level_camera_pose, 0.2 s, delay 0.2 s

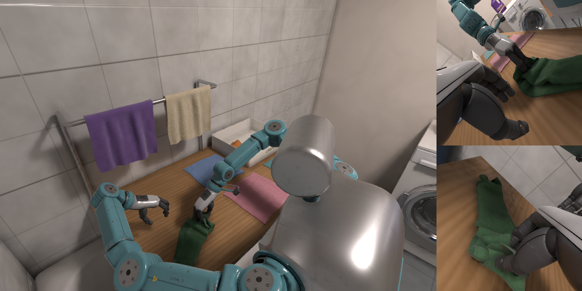R -71 727 613, -7 100 -6, -78 -10 -62, 4, tips 14 33 125, 21 51 126, 4 53 126. L -241 665 573, 17 98 10, -84 20 -50, 46, tips 15 -16 124, 21 -77 125, 4 -77 125. Base. Camera 762, -1 51 86, 100 1 0
R482682403493600494422490438004t500500500i500500500m500500500 L440666393517598510416520450046t500500500i500500500m500500500 B500500500

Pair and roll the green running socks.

R487677407502600501421502439000t501514496i499492497m500495497 L440666393517598510416520450047i500499500
